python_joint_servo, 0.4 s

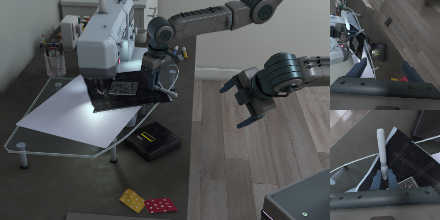R joints 39 10 48 1 -83 58, 714 -381 106, 6 -13 -99, 90 43 0, 15. L joints 39 -6 62 37 -94 13, 714 45 242, 5 -66 -75, -6 75 -66, 91. Torso joints 883. Camera 1369 790 821, -44 -73 -52, -86 51 2
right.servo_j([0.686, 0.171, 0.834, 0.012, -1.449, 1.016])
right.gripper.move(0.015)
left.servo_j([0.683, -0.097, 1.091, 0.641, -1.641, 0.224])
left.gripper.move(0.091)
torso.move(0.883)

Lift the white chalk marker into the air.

right.servo_j([0.689, 0.170, 0.974, 0.049, -1.604, 1.065])
right.gripper.move(0.000)
left.servo_j([0.657, -0.140, 1.014, 0.819, -1.497, 0.194])
left.gripper.move(0.088)
